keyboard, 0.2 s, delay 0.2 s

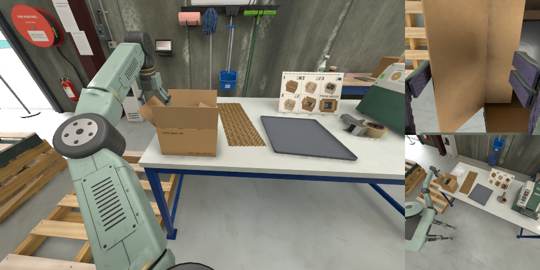R -211 252 582, 1 99 14, 100 0 -6, 100. Base. Head -12 35. Camera 454, 0 57 82, 100 0 0

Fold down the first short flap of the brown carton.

> d24 r15 s1
